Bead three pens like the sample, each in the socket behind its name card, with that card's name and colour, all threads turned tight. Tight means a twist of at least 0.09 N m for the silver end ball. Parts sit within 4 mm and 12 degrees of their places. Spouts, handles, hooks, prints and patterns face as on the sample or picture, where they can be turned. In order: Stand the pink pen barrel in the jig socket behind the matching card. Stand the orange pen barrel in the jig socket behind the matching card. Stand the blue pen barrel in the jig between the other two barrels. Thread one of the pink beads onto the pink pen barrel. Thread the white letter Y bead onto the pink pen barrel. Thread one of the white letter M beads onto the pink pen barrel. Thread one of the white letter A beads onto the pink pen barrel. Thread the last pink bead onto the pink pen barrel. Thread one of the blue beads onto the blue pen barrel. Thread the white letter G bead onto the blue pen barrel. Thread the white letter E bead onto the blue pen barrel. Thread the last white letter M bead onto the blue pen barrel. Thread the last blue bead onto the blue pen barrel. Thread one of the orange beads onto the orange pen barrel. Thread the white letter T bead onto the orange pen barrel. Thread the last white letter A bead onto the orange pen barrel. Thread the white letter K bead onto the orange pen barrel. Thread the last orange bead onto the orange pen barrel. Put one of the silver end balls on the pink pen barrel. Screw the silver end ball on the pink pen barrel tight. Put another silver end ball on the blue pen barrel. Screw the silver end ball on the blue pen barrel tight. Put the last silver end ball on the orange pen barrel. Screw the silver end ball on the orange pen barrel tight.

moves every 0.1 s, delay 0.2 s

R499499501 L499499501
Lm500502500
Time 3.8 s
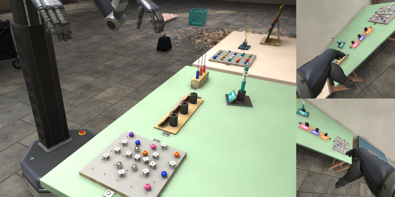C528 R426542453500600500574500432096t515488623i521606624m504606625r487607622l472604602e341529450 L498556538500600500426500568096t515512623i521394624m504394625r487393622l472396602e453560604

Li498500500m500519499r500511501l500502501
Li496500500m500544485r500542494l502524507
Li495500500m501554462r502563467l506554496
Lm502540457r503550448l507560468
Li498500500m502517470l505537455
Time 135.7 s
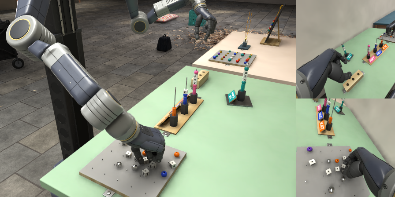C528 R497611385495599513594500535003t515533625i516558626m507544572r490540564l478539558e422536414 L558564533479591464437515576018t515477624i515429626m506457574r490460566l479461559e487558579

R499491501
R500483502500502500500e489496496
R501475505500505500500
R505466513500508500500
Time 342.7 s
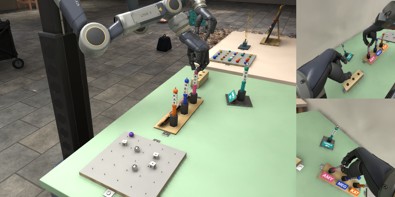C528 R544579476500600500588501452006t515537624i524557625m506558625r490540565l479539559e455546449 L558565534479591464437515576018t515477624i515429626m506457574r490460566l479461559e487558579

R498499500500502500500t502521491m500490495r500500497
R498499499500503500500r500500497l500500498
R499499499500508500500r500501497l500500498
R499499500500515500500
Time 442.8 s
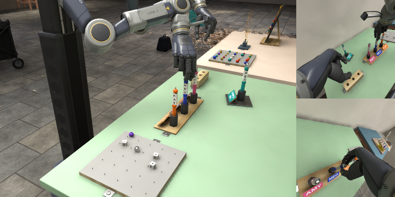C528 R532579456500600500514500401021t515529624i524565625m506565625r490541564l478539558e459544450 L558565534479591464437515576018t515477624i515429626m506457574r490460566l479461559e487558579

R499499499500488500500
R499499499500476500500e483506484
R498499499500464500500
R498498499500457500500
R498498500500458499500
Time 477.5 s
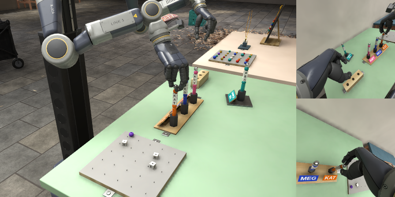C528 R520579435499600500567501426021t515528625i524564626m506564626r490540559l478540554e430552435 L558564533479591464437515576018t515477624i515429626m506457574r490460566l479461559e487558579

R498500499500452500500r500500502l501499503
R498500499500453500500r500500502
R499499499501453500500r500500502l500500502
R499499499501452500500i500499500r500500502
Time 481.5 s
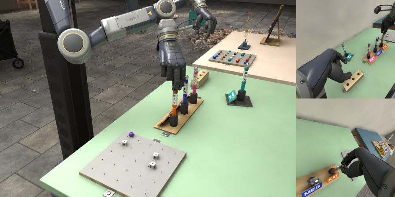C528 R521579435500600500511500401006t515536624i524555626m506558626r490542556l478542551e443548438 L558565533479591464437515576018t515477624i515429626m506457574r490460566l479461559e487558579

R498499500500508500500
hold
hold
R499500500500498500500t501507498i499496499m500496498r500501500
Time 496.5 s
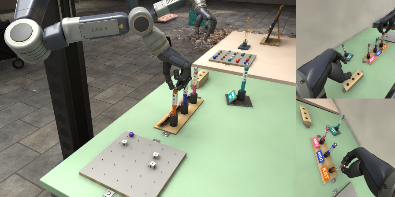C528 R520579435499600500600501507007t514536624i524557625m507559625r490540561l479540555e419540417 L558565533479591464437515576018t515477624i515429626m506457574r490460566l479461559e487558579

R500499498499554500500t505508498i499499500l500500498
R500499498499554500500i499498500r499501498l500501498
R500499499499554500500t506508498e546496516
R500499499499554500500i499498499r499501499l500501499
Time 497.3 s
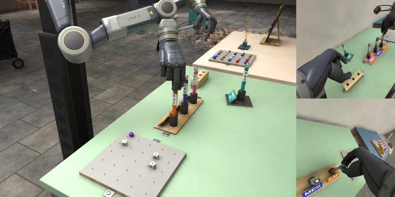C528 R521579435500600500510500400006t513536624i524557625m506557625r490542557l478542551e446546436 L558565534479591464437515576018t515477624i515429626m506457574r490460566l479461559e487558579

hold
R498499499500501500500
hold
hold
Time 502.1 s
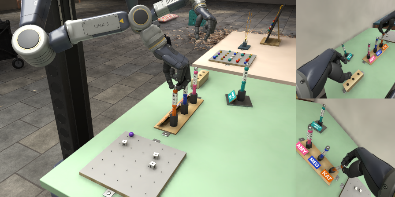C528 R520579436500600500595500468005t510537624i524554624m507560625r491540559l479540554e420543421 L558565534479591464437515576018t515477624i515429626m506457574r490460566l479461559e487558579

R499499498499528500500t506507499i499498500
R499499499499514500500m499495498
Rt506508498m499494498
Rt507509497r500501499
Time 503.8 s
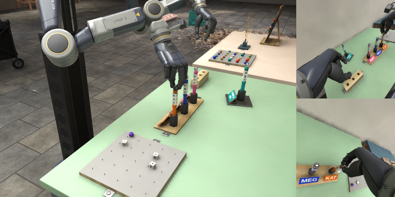C528 R520579436500600500550500413003t512538624i524554625m506558625r490543556l478542551e436547431 L558565534479591464437515576018t515477624i515429626m506457574r490460566l479461559e487558579

R499499497500513500500
R499499497500513500500t505522491i498493497m500488495
R499499498500513500500t508521491m500486493
R499499499500514500500
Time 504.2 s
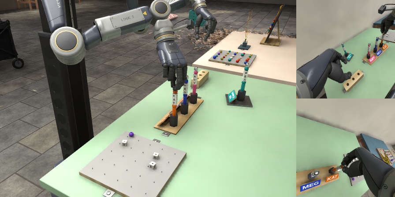C528 R521579436500600500534500406003t510539624i523553624m506560626r490543556l478542551e440546432 L558565534479591464436515576018t515477624i515429626m506457574r490460566l479461559e487558579

R499499499500514500500t510521492i499496499m499485493
R499499499500513500500
R498499499500513500500
R498499499500513500500t512521492i499498499m499484492
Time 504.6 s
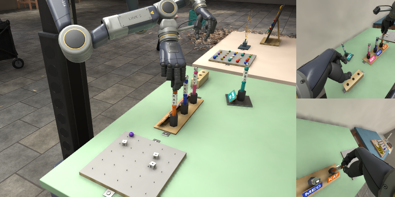C528 R521579435500600500514500401001t508540623i523551623m507561626r490543556l478542551e445545435 L558565534479591464437515576018t515477624i515429626m506457574r490460566l479461559e487558579

R499499499500513500500
R499499499500513500500
R498499499500511500500t514521492i499500500m498483492
hold
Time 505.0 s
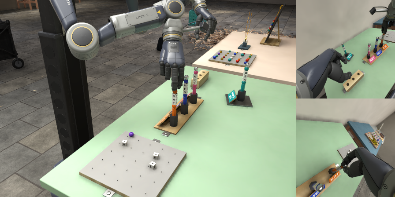C528 R521579435500600499495499400000t507540623i523550623m507561626r490543556l478542551e450544438 L558565534479591464437515576018t515477624i515429626m506457574r490460566l479461559e487558579

R497499499501502500500
Rt516520492
hold
R498499500500500500500
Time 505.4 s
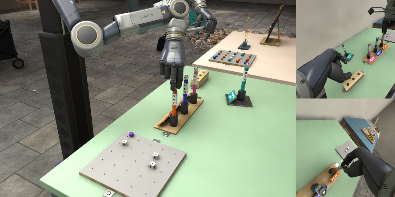C528 R521579436500600499485499401000t507540623i523550623m505561626r490543556l478542551e452544439 L559565534479591464436515576018t515477624i515429626m506457574r490460566l479461559e487558579

hold
R498499499t517521492m500483491
hold
Rt512514496m500488495
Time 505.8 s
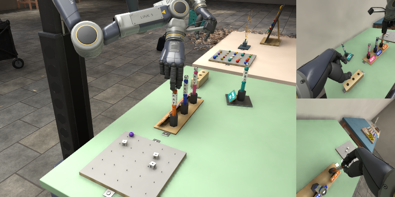C528 R521579436500600499485499401000t507540623i523550623m505561626r490543556l478542551e452544439 L558565534479591464437515576018t515477624i515429626m506457574r490460566l479461559e487558579

Rt503503499m500497499
Rt500499500i500501500m500501500
Rt501498500i500503500m500502500
Rt502497500i501505501m500503500
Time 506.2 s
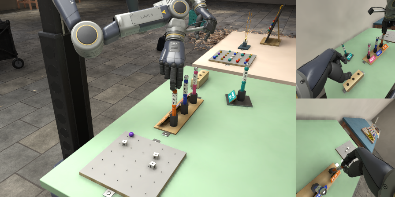C528 R521579436500600499485499401001t506539623i522549623m505561626r490543556l478542551e452543439 L558565534479591464437515576018t515477624i515429626m506457574r490460566l479461559e487558579

Rt503494500i501509501m500505500r500499501l500500501
Rt506492501i501514502m501505499r500498503l501498503
Rt506494501i501515502m501502499r500497504l501498506
Rt505497501m501498500r500498506l500499503
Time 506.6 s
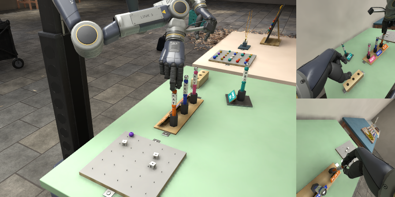C528 R521579436500600499484499401008t507535623i523553623m505565626r490543556l478542551e452543439 L559565534479591464437515576018t515477624i515429626m506457574r490460566l479461559e487558579

Ri500502501m501497500r500500504l501498503
Rt502499500i500498500r500500504l501499503
Rl501499503
Rr500500502
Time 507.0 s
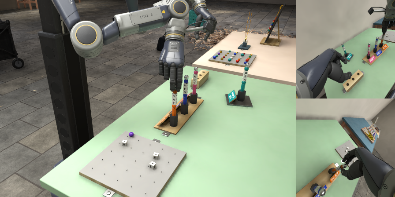C528 R521579435500600500485499401022t513529624i524567625m506566626r490540562l478540556e452543439 L558565533479591464437515576018t515477624i515429626m506457574r490460566l479461559e487558579

Rr500500502l500500501
Rl500500501
R499500500500496500500
R498500499500486500500
R497500498500475500500
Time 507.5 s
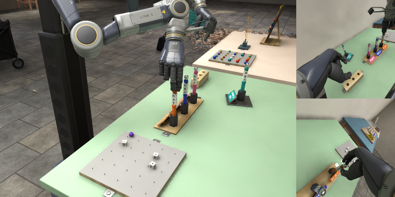C528 R521579436500600500485500401021t515529624i524565625m506565625r490540566l479539559e452544439 L558565534479591464437515576018t515477624i515429626m506457574r490460566l479461559e487558579

R497500499501464500500
R498499499501456500500e462508483
R498499500500453499500
R498500500500453500500e460503484
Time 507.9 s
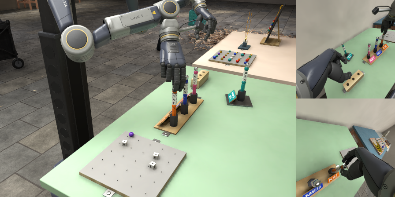C528 R521579435499600500520500402021t515529624i524565625m506565625r490540566l479539559e444546435 L558565534479591464437515576018t515477624i515429626m506457574r490460566l479461559e487558579

R498500500500454500500
R498499499500456500500e469494483
R498499500500463499500
R498499499500473499500
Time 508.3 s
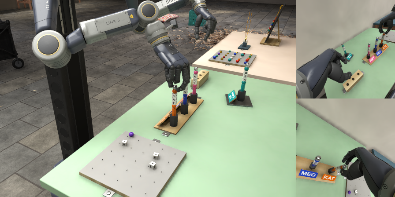C528 R520579435499600500578500438021t515529624i524565625m506565625r490540566l479539559e427548428 L558564533479591464437515576018t515477624i515429626m506457574r490460566l479461559e487558579

R499500499500486500500
R499500500
hold
hold
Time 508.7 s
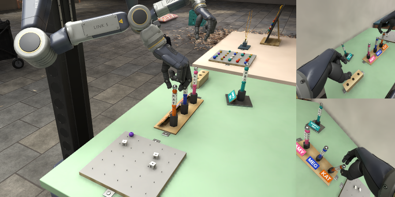C528 R520579435500600500597500474021t515529624i524565625m506565625r490540566l479539559e420545423 L558565533479591464437515576018t515477624i515429626m506457574r490460566l479461559e487558579

R498499500t500501500m500498500
R498499501t500504500i500496500m500495500
R498499501500501500500m500495500
R498500501500502500500t500504500i500496500m500495500
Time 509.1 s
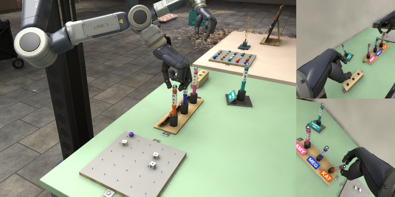C528 R520579435500600500597500475020t515529624i524565625m506564625r490540566l479539559e420545423 L558565533479591464437515576018t515477624i515429626m506457574r490460566l479461559e487558579

Rt500503500i500496500m500495500
R499499500500501500500t500503500i500496500m500495500
R499499500500501500500t500499500i500496500m500499499
R499500500500502500500i500496500m500500499
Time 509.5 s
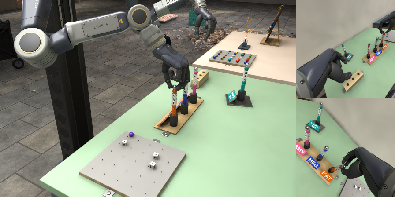C528 R520579435500600500596500473011t515533624i524560625m506559626r490540566l479539559e420546424 L558565533479591464437515576018t515477624i515429626m506457574r490460566l479461559e487558579

Ri500495500
R499500500500501500500t500505499i499499499m500497499
R498499500500501500500t501513497i498496498m499493498r500500497l500501498
R498499501500503500500t501511497m499494498l501500497e501499498
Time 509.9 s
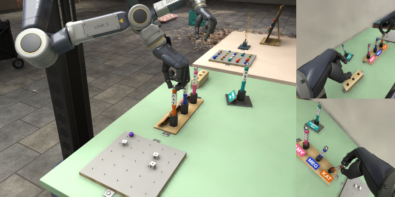C528 R520579435500600500596500471009t515532624i524555626m506558625r490540566l479539559e420546424 L558565533479591464437515576018t515477624i515429626m506457574r490460566l479461559e487558579

R499499500500509500500t501511497i499494498m500494498r500500497l501501497
R499499500500515500500t501513496i499493497m500493497r500500497l501501497
R499500501500518499500t502514495i499493497m500492496r500500497
R499499501500519499500t502515495i498492497m499491496r500500497l500500498
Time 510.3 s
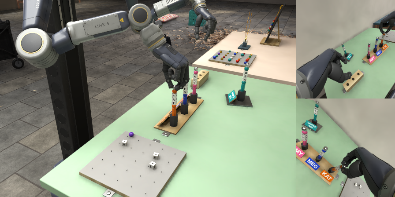C528 R520579435500600500593500465006t515535624i523556625m506557625r490540563l479539557e421546424 L558565533479591464436515576018t515477624i515429626m506457574r490460566l479461559e487558579

R499499501500518500500i498493498r500500497l500500498
R499499500500518500500l500500498
R499499500500519500500t505514495r500501497l500501498e516499503
R499499500500519500500t506515495m500490495l500501498
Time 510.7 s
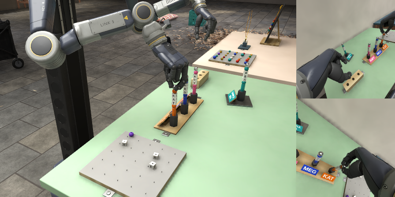C528 R520579435500600500580500441005t513536624i523555625m506557626r490540560l479540554e425549429 L558565534479591464437515576018t515477624i515429626m506457574r490460566l479461559e487558579

R499499500500518501500t507518494i499493497m500488494
R498500500500519501500t507520492i498492496m499487493r499501499l500501499
R498500501500519500500t508521492i498492496m499486493
R499499501500518500500t506514495i499495498m499490495r500501499
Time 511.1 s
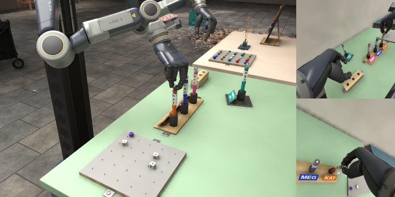C528 R520579435500600500561500421005t511536624i523554625m506557626r490541557l478541551e432548431 L558565533479591464436515576018t515477624i515429626m506457574r490460566l479461559e487558579

R499499500500518500500i499493498r500502499
R499499500500519500500
R499499500500519500500m500491496
R499499500500517500500t504515495i498492497m500490495e517494504
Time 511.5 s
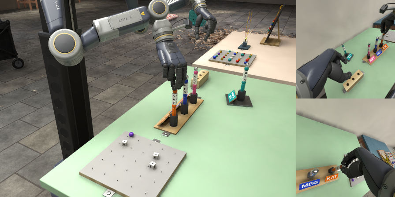C528 R520579436500600500537500407004t515536624i524555625m505556625r490542556l478542551e439548434 L558565534479591464437515576018t515477624i515429626m506457574r490460566l479461559e487558579

R498499500500510500500t505517494m500489495
Rt506520493i497491496m500488494
R498500500500501500500t506521492m500487493
hold
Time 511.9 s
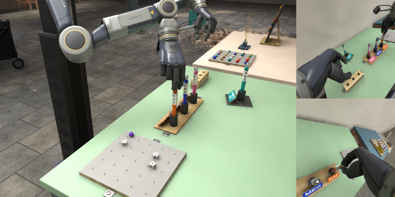C528 R521579436500600500514500401004t513536624i524554625m505556625r490543556l478542551e445546436 L559565534479591464437515576018t515477624i515429626m506457574r490460566l479461559e487558579

Rt507521492
Rt505516495i499493497m499490495
Rt502505498i500498499m499496498
Rt500499500i500501500m500501500
Rt500498500i500502500m500502500
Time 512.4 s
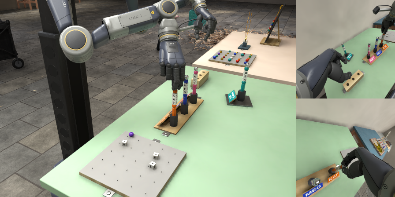C528 R521579436500600500513500401005t513536624i524554625m507557625r490543556l478542551e445546436 L558565534479591464437515576018t515477624i515429626m506457574r490460566l479461559e487558579

Rt500497500i500503500m500503500
Rt501496500i500505500m500503500
Rt502495500i499509500m500506499r500498504l500498504
R499499500t502497500i499509500r500499503l500499503
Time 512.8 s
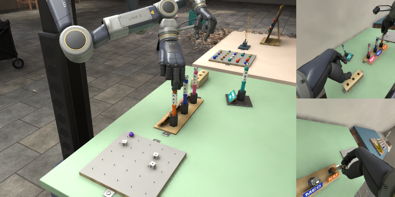C528 R520579436500600500514500401011t512533624i524557625m507560626r490543556l478542551e445546436 L558565534479591464437515576018t515477624i515429626m506457574r490460566l479461559e487558579

Ri500504501m500503500r500498506l501498505
Rt501500501r500499504l500500503
Rm500499500r500500504l500500503
Rr500500502l500500502
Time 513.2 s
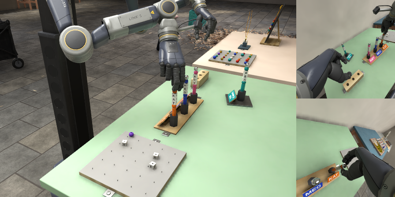C528 R520579436500600500513500401021t514529624i523566625m507565625r490542560l478540554e445546436 L558565533479591464437515576018t515477624i515429626m506457574r490460566l479461559e487558579

Rr500500502
Rr500500502l501500501
Rr500500502l501500501
R499500500500498500500r500499501
R499500500500489500500r500499501l500499501
R498500499500478500500
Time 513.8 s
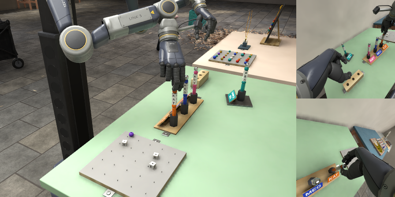C528 R520579436500600500514500401020t515529625i524565626m507565625r490541565l479540558e445546436 L558565534479591464437515576018t515477624i515429626m506457574r490460566l479461559e487558579

R498499499500467500500e471505487
R498499499500459500500
R498499499500456500500e463502486
R498500500500455500500
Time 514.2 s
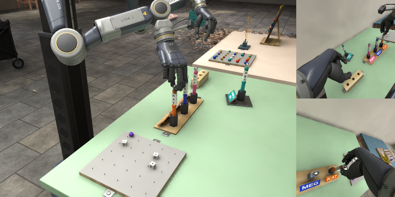C528 R521579435500600500543500410020t515529625i524565626m507565625r490540566l478539559e437548433 L558565534479591464437515576018t515477624i515429626m506457574r490460566l479461559e487558579

R499500500500455500500e471493482
R499499499501457499500
R499499499501463499500
R499499499500472500500
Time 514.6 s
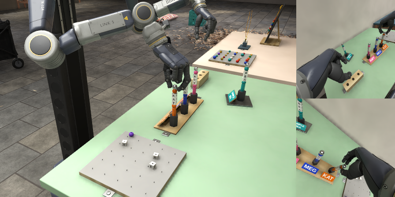C528 R520579435499600499590500456020t515529625i524565626m507565625r490540566l478539559e423547426 L558564533479591464437515576018t515477624i515429626m506457574r490460566l479461559e487558579

R499499499500484500500
Re499495494
hold
hold
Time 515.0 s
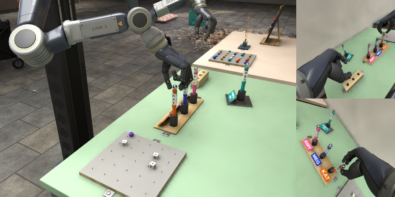C528 R520579435500600500600500496020t515529625i524565626m507565625r490540566l478539559e419542420 L558565533479591464437515576018t515477624i515429626m506457574r490460566l479461559e487558579

R498500502t500505500i500495500m500496501
R497500502500501500500t500506500i500494500
R497500502500502500500t500506500i500493500m500495500
Rt500506499i500493499m500494499
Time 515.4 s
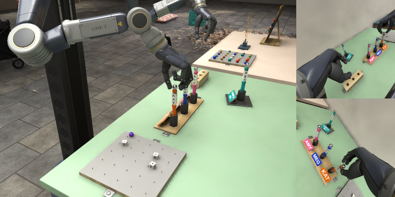C528 R520579435500600500600500497018t515530625i524564626m507564625r490540566l478539559e419542419 L558564533479591464437515576018t515477624i515429626m506457574r490460566l479461559e487558579

R499500500500501500500t500502499i500493499m500494499
R499500500500501500500t501506498i499497499m499498499
R499500500500502500500t502515495i498494498m499495497r500500498l501500498
Rt503524491i497491496m499492495r500500497
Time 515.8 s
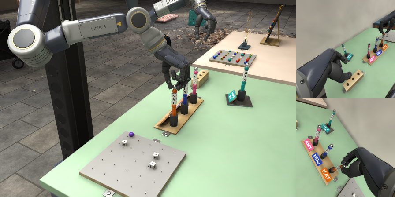C528 R520579435500600500600500495008t515534625i525556626m507558626r490540566l478539559e418543420 L558564533479591464437515576018t515477624i515429626m506457574r490460566l479461559e487558579

R499499500500501500500t503524490i498489495m499490495r500500497l501500497
R499499500500501500500t503522491i498488495r500500497
R499499501500501500500r500500497l501500497
R499499501500503500500r500500497
